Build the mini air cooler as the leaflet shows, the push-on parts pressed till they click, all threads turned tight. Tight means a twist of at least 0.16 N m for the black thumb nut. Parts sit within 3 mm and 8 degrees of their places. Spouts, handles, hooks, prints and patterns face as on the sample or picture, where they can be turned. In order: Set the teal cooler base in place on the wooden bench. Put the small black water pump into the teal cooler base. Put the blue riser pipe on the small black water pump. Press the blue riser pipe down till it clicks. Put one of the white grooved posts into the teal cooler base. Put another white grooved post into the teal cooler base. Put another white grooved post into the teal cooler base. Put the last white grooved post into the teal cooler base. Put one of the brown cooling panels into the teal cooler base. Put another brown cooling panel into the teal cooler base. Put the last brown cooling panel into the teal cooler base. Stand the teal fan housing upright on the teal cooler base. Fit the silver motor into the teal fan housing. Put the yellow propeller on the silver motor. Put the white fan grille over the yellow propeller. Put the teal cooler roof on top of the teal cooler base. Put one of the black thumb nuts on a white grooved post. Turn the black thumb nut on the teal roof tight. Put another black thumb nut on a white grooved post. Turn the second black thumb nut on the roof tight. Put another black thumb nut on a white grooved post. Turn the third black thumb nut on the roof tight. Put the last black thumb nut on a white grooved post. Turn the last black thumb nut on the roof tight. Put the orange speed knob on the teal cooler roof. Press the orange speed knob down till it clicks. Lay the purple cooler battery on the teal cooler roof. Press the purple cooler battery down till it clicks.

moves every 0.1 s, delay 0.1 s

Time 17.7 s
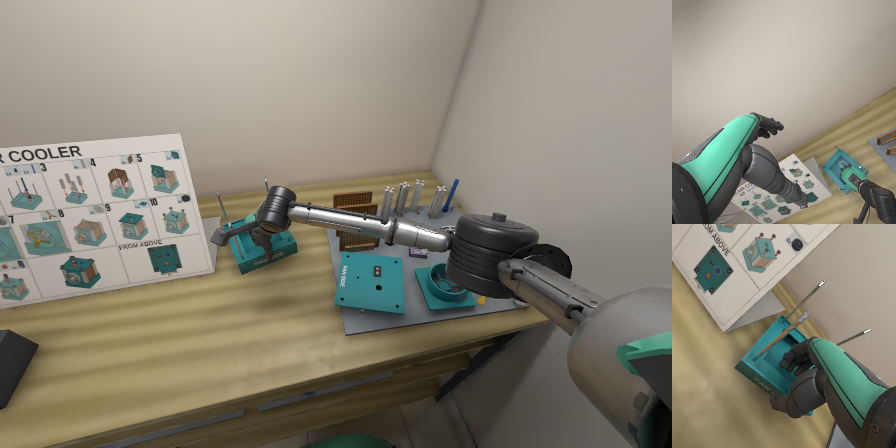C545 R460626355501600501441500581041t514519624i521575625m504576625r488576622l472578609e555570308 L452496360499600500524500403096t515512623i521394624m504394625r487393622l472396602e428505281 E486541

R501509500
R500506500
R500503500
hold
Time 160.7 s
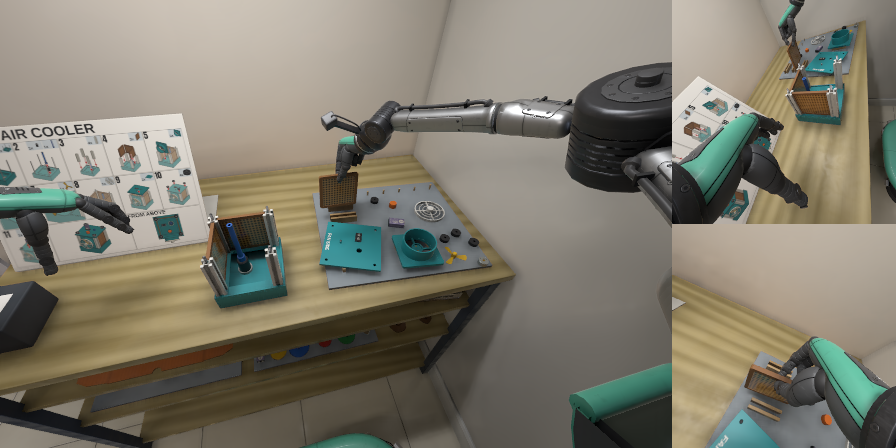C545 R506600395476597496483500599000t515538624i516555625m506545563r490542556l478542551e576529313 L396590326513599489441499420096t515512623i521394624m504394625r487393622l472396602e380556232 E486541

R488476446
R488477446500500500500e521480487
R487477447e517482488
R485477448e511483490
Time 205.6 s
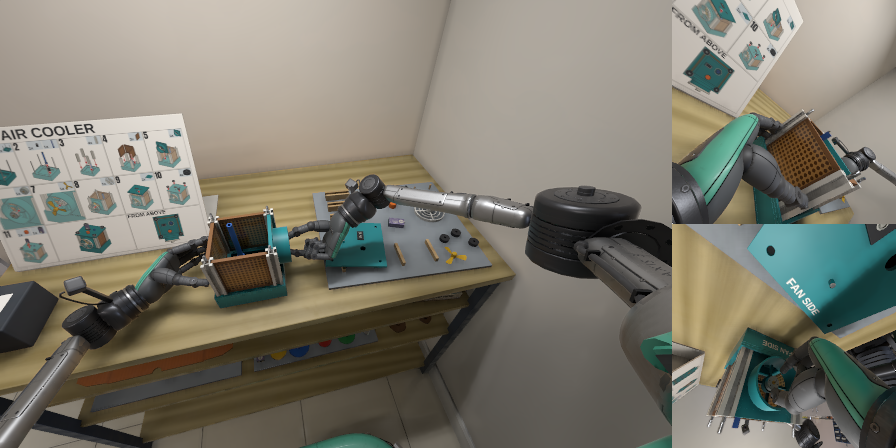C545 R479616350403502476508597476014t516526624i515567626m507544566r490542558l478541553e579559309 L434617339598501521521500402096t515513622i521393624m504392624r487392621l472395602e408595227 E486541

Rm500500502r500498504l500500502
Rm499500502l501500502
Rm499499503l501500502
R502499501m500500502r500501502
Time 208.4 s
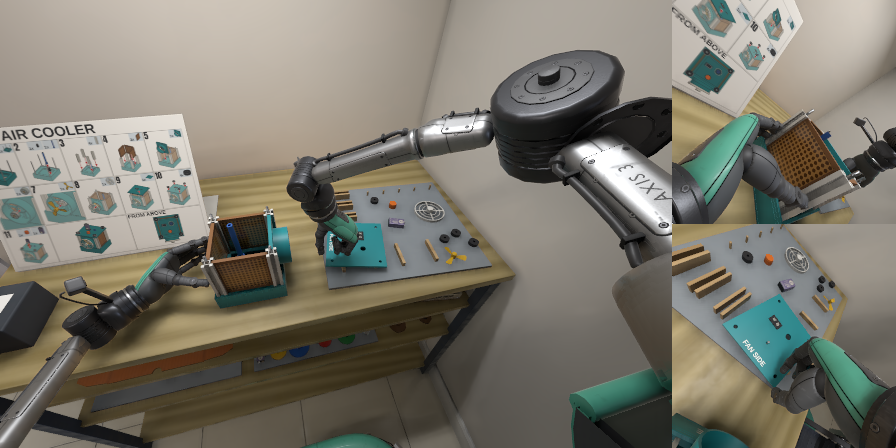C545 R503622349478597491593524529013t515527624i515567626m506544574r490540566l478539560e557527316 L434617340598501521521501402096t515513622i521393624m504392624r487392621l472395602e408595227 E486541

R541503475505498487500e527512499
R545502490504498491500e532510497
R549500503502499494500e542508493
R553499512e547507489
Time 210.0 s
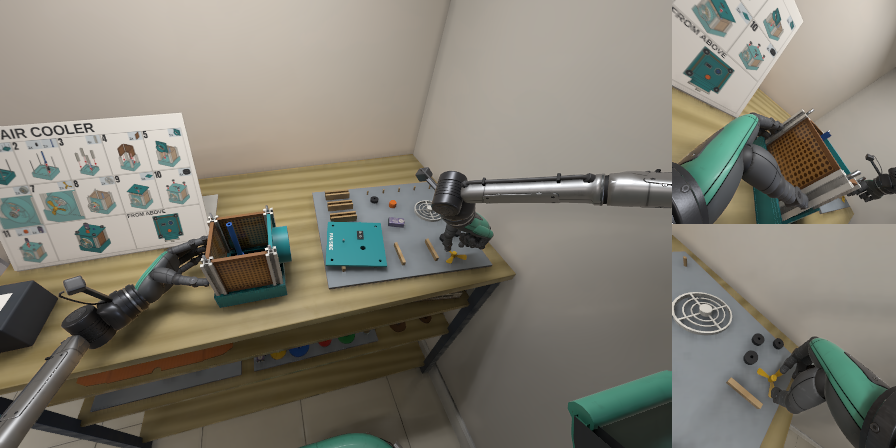C545 R579624358500600499594500534013t515527624i515567626m506544574r490540566l478539560e607535295 L434616339598501522522500402096t515513622i521393624m504392624r487392621l472395602e408595227 E486541

hold
hold
hold
hold
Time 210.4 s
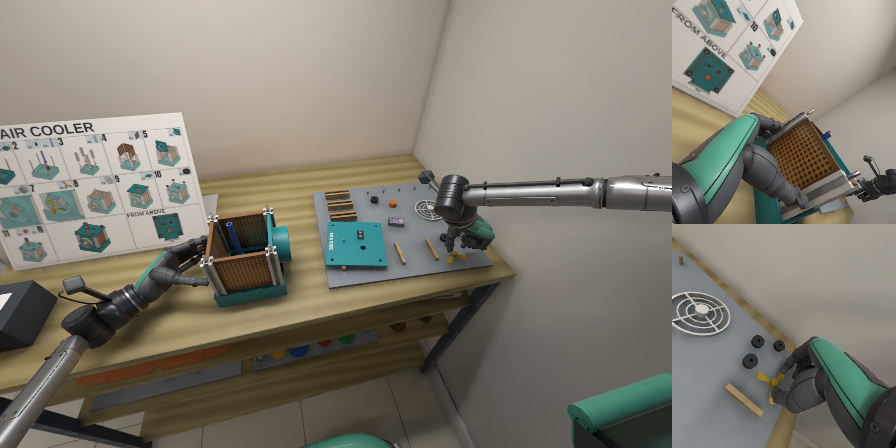C545 R580625359501600500594499534013t515527624i515567626m506544574r490540566l478539560e607536296 L434616339598501521521500402096t515513622i521393624m504392624r487392621l472395602e408595227 E486541

R501501500
R501503500
R501506499
R500509499
R500510499
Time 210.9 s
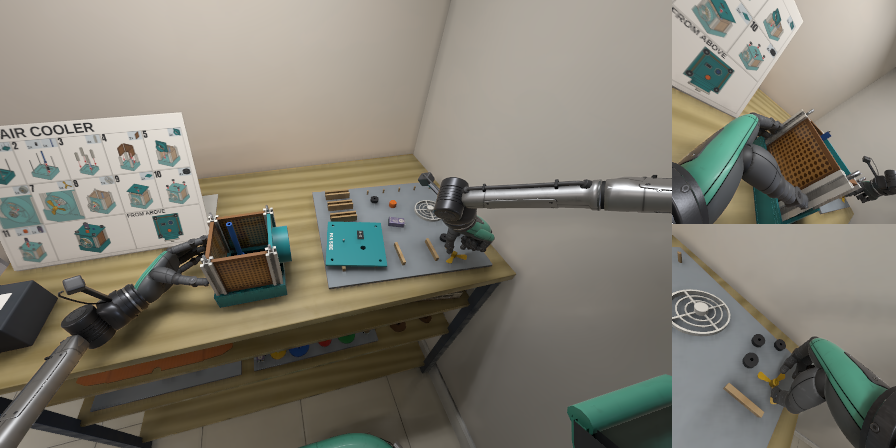C545 R581627358501600500594499534013t515527624i515567626m506544574r490540566l478539560e607537296 L434616339598501521521501402096t515513622i521393624m504392624r487392621l472395602e408595227 E486541

R501509500
R501506500
R500504500
hold
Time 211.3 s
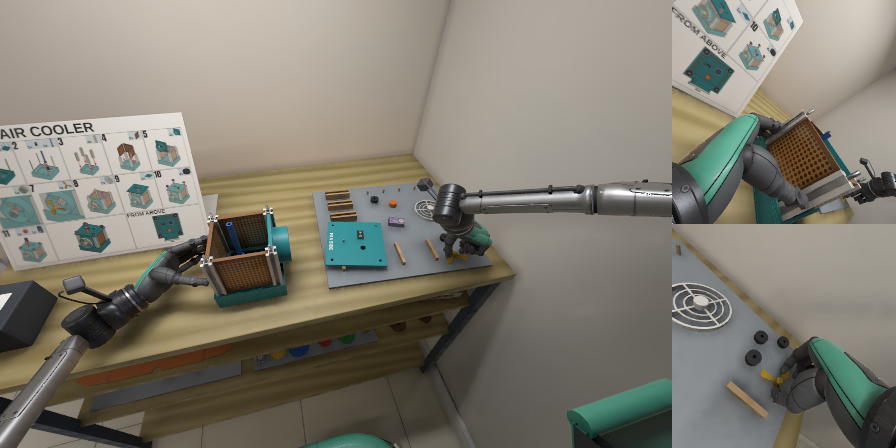C545 R581630358501600500594499534013t515527624i515567626m506544574r490540566l478539560e606538296 L434616339598501521521500402096t515513622i521393624m504392624r487392621l472395602e408595227 E486541

hold
hold
Rt499505500i500494500
hold
Rt500505500i501493500
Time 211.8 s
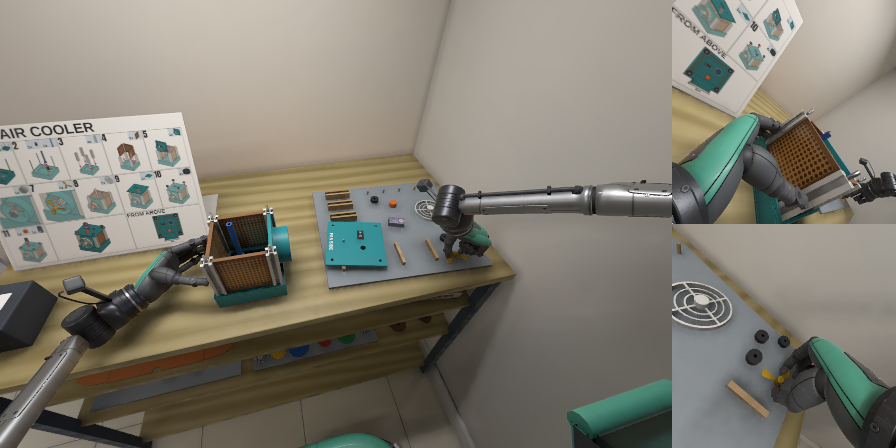C545 R581631358501600500594499534012t515528624i515565626m506544574r490540566l478539560e606538297 L434616339598501521521500402096t515513622i521393624m504392624r487392621l472395602e408595227 E486541

Rt500504500i501493500
Rt500504500i500494500
Rt500504500i500493500
Rt501504499i501495498m500500499
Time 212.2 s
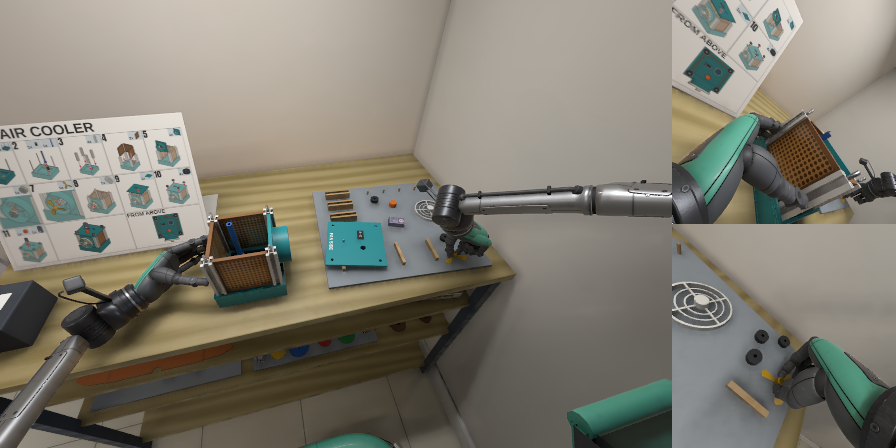C545 R581631358501600500594499534003t515533625i516558627m506544574r490540566l478539560e606538297 L434616339598501521521500402096t515513622i521393624m504392624r487392621l472395602e408595227 E486541

Rt501508497i502491496m500500497r500500498l501500498
R500497500t501509497r500500497
R500491500t501511497i502490497m500500497r500500497l501501497
R500485500i501490497m500500497r500500497
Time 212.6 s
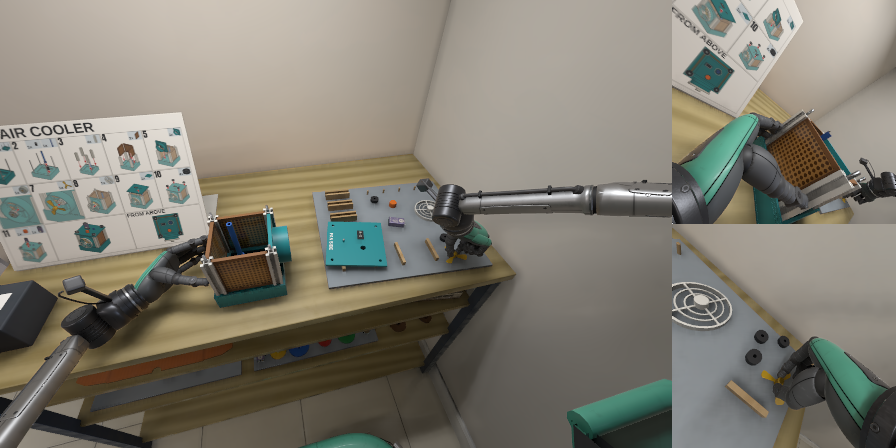C545 R581630358501600500594499534001t515534624i517556626m506544572r490540564l479539558e606538297 L434616339598501521521500402096t515513622i521393624m504392624r487392621l472395602e408595226 E486541

R501483500t501510497m500500497r500500497l501500498
R501487500t501509498m500500497r500500497l500500498
R500494500
Rm500500497r500500497l500500498
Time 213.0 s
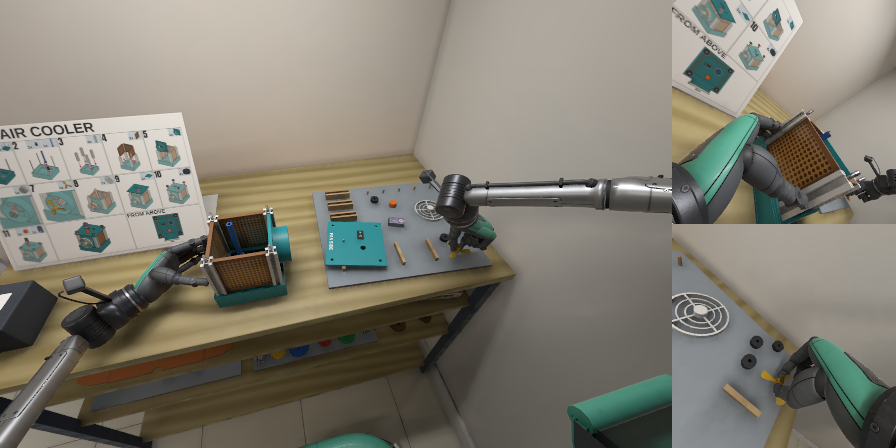C545 R581625358501600500594499534001t515534624i516556626m506544568r490540560l479540555e608537295 L434616339598501521521501402096t515513622i521393624m504392624r487392621l472395602e408595227 E486541

hold
Rm500500497r500501498l500501498
R500499500500500501500
R497498499499500502500
R492496499499500504500m500501498r499501499l500501499
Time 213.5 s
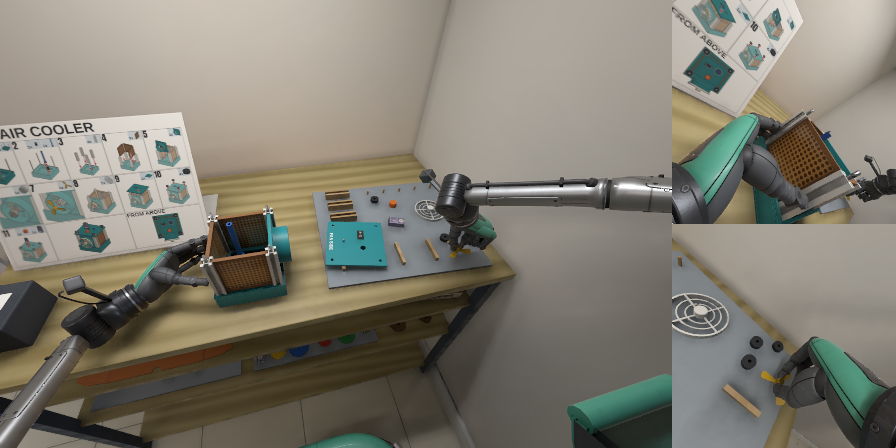C545 R581625358500600500594500534001t515534625i516556626m506544564r491541557l479541552e608536295 L434616339598501521521500402096t515513622i521393624m504392624r487392621l472395602e408595227 E486541

R484494499498501508500
R476492499497501512500
R469489499496502516500r500502499e499494501
R464488498495502518500
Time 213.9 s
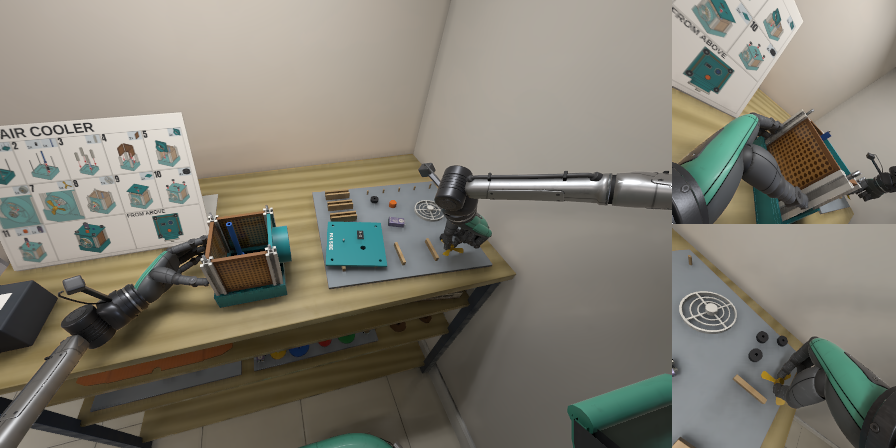C545 R576623358493600498594508533002t515534625i516556626m506545563r490541557l478542552e608536294 L434616339598501521521500402096t515513622i521393624m504392624r487392621l472395602e408595227 E486541

R462486498495502519500
R462487498495502520500
R463487499495502520500
R463488498495502520500
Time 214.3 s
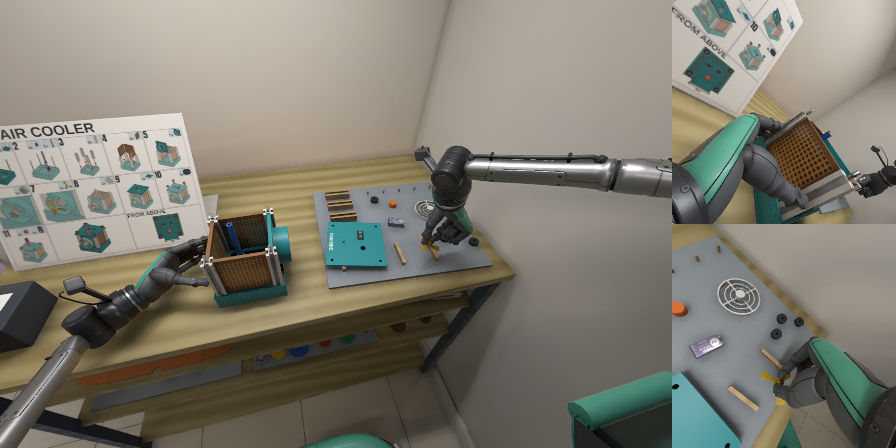C545 R559618357465593492589535529002t515534625i516556626m507545563r490543556l478542551e608535295 L434617339598501521521501402096t515513622i521393624m504392624r487392621l472395602e408595227 E486541

R462488498495502520500
R462489498495502520500
R462491498495502520500e496500504
R462495497495501520500
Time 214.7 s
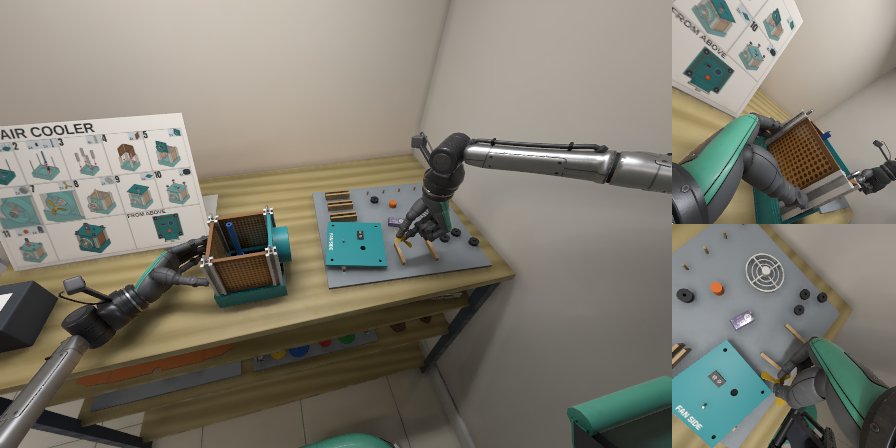C545 R543613356441580487577560522002t515534625i516556626m507545563r490543556l478542551e607536296 L434616339598501521521501402096t515513622i521393624m504392624r487392621l472395602e408595227 E486541

R461499498495502520500
R461504498495502520500
R461506498495502520500
R461507497495502519500
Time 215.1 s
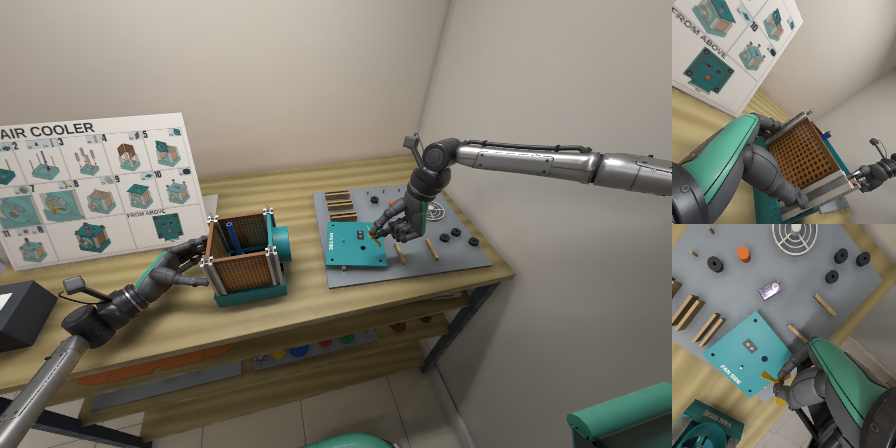C545 R526611355422560484558580516002t515534625i516556626m507545563r490543556l478542551e605538298 L434616339598501521521500402096t515513622i521393624m504392624r487392621l472395602e408595227 E486541

R461507497495502519500
R461508497495502520500
R461508497495502520500
R461508497496502520500e485520506
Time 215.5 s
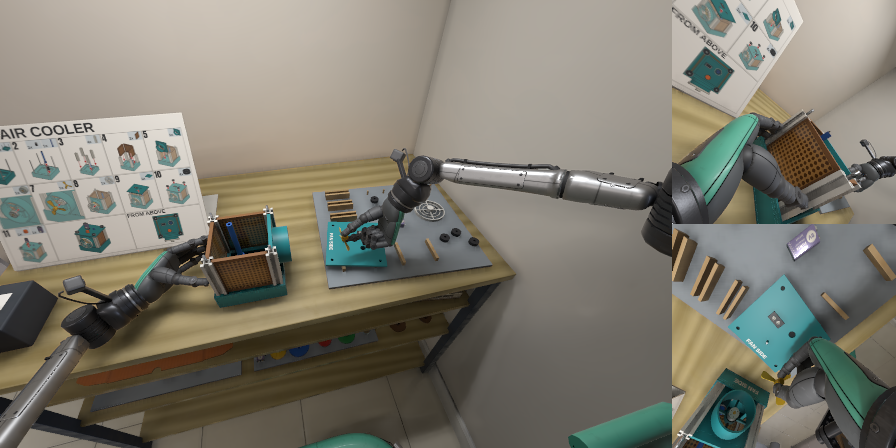C545 R510613354408536482535593508002t515534625i516556626m507545563r490543556l478542551e600545301 L434616339598501521521500402096t515513622i521393624m504392624r487392621l472395602e408595227 E486541

R459507496496502518500e483521506
R459506496496502516500e481523505
R460506494497502513500e481522505
R465504494498501509500
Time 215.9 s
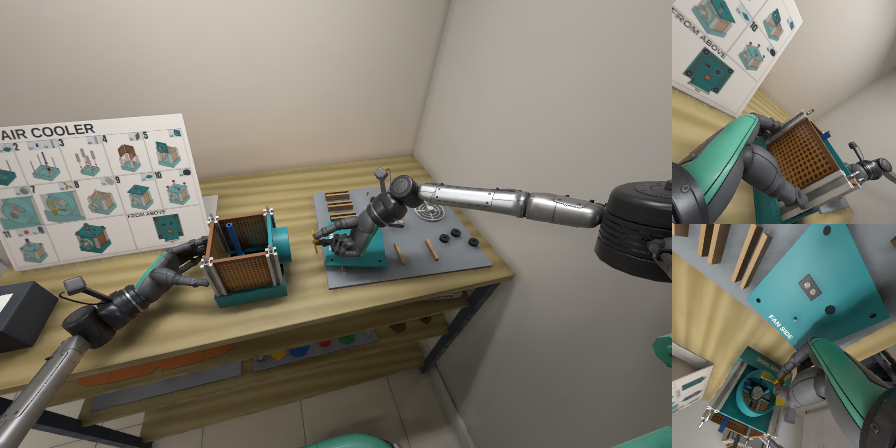C545 R493615353402511483511599501002t515534625i516556626m507545563r490543556l478542551e593554303 L434617339598501521521501402096t515513622i521393624m504392624r487392621l472395602e408595227 E486541

R474502495499501505500
R483501496
R491499498
hold
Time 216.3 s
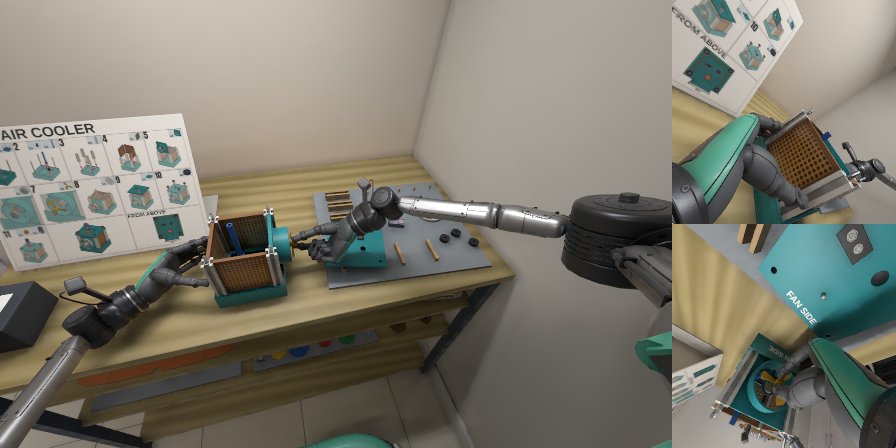C545 R482616351401502484502600499002t515534625i516556626m507545563r490543556l478542551e588558305 L434617339598501521521500402096t515513622i521393624m504392624r487392621l472395602e408595227 E486541

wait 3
R500500500
R499500500500501501500
R497500500
R495500499500501502500
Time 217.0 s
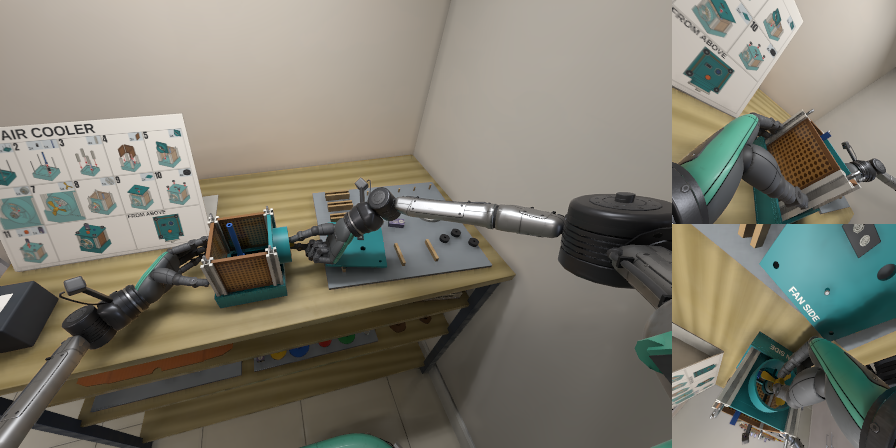C545 R481616351401501485502600499002t515534625i516556626m507545563r490543556l478542551e587559305 L434617339598501521521500402096t515513622i521393624m504392624r487392621l472395602e408595227 E486541

R494500499500501501500t502510497i502491497
R495501498
R495500498
R496500499
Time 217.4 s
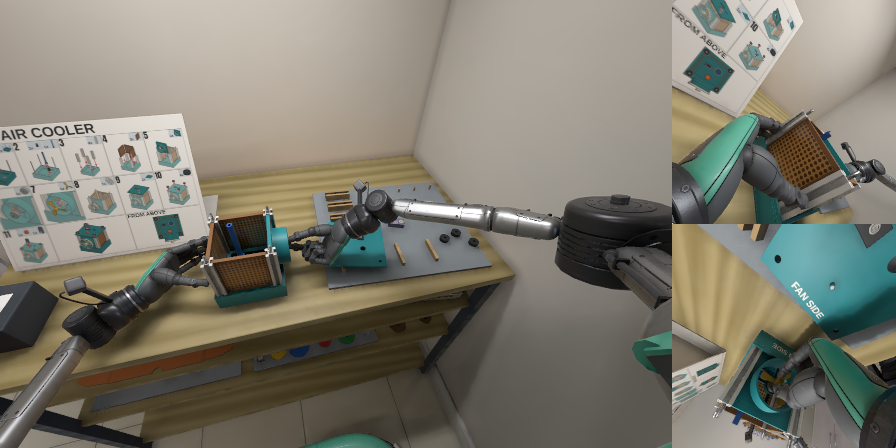C545 R479616350401500486500600499002t515534625i516556626m507545563r490543556l478542551e587559305 L434617339598501521521500402096t515513622i521393624m504392624r487392621l472395602e408595227 E486541

R497499500
hold
hold
R500500500
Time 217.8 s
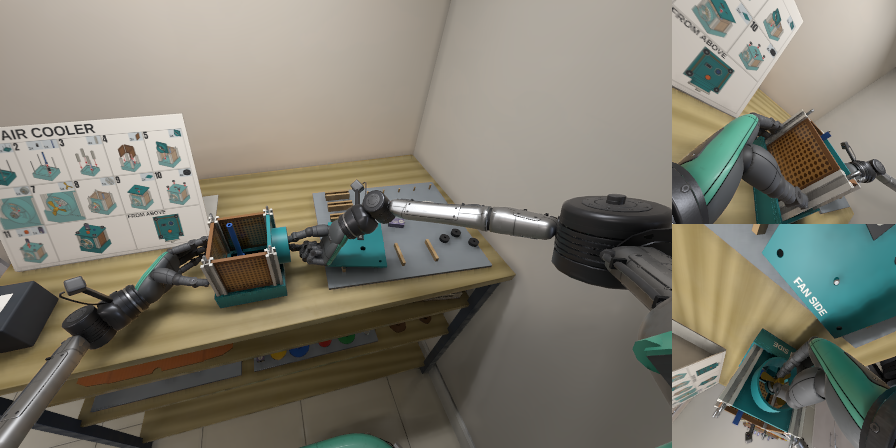C545 R477616350401500486500600499001t515534625i517556626m507545563r490543556l478542551e586559305 L434617339598501521521501402096t515513622i521393624m504392624r487392621l472395602e408595227 E486541

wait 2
R499500500t503518494i502484494m500500501r500500501 L501500501
R498500499t504527488i504474488l500500501 L503500501
R495500499t505531485i505470484 L505500501
R493500498t505532485l501500500 L506499501
R492500498r500500499l500500499 L507499501
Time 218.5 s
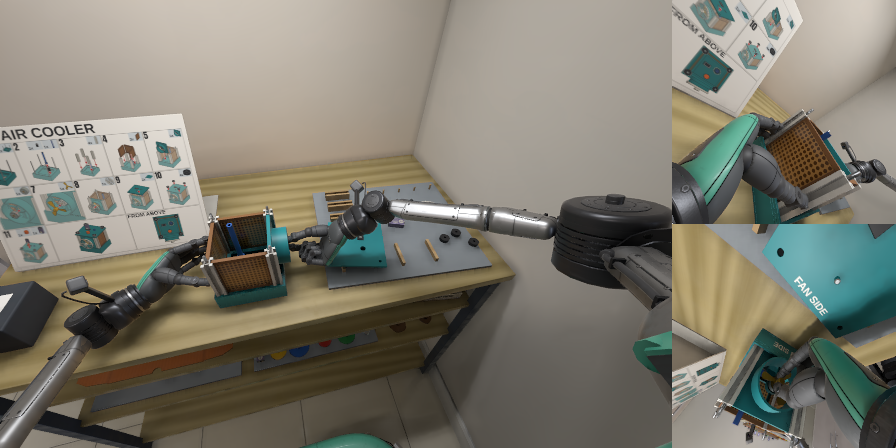C545 R477616350401500486500600499000t515535624i517555626m507545563r490543557l478542552e586560306 L435617340598501522522501402096t515513622i521393624m504393624r487392621l472395602e408595227 E486541

R490500497t505531486i505471485m500500499 L509499501
R490500496 L510500502500501500500m500499501
R490500495 L511500502
Rt504528487i505475486 Lm500498501
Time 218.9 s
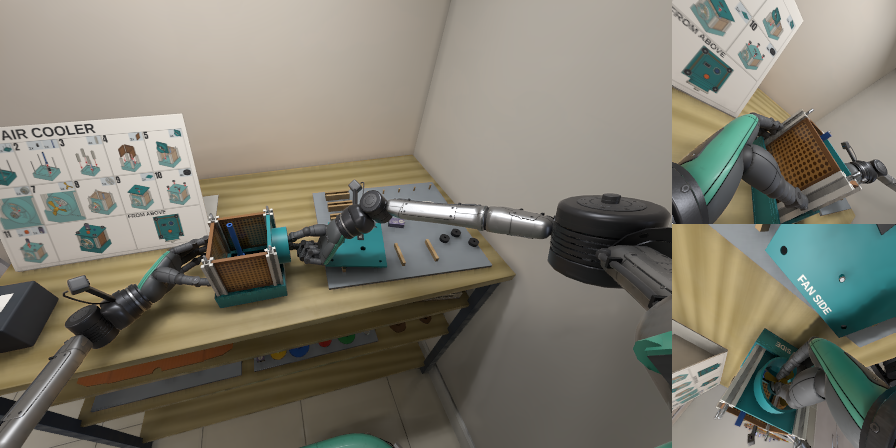C545 R476616351401500487500600500000t514536624i517553625m507545563r490543556l478542551e585560306 L435617340597501522522500403096t515514622i521393624m504394624r487392621l472395602e409595227 E486541

L510500500500501500500
Lm500497501
L510500501
Lm499496500
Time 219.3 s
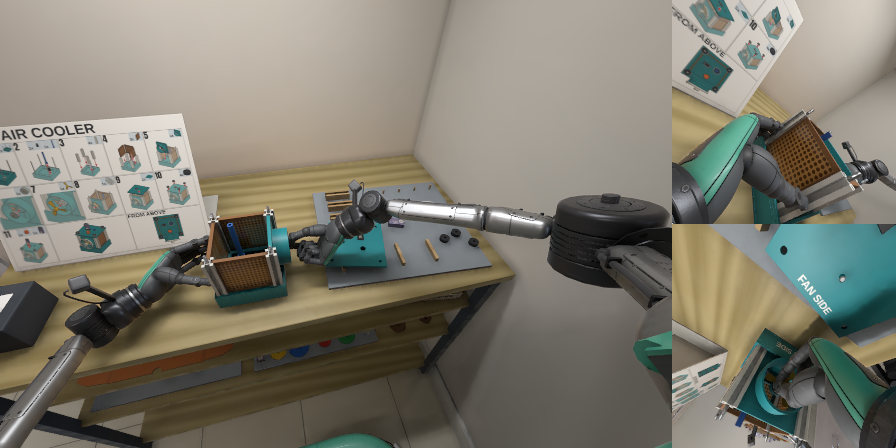C545 R476616351401500487500600500000t515537624i517548624m507545563r490543556l478542551e585560306 L435617340597502523523500403096t515514622i521393624m504394625r487392621l472395602e408595227 E486541

Rt505538479i507468478 L511500501t500498501
R489499494t506540476i508466475 L512500501
R487499494i508466475 L514500501m499495500
R484499493 L516500502
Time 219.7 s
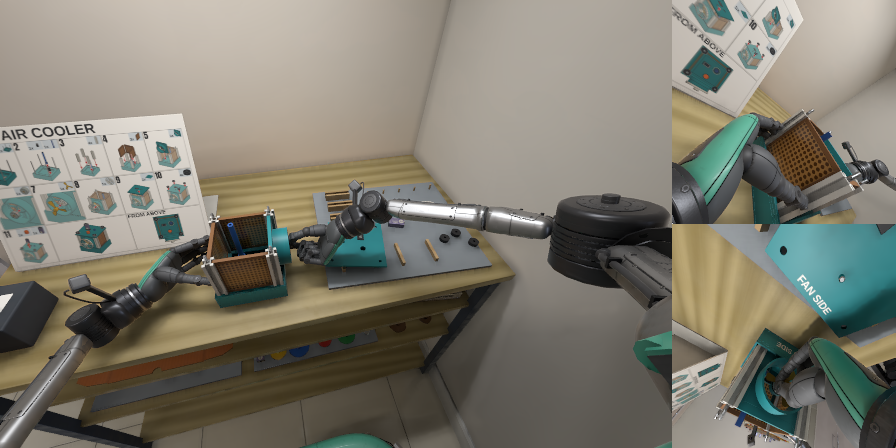C545 R476616351401500487500600500000t515538623i518547623m507545563r490543556l478542551e585560306 L435617340597502523523500403096t515514622i521393624m504394625r487392621l472395602e408595227 E486541

R483500493 L518500502
R482500492 L519500503m499494499
Lt501498500
R482500491 Lt502498501
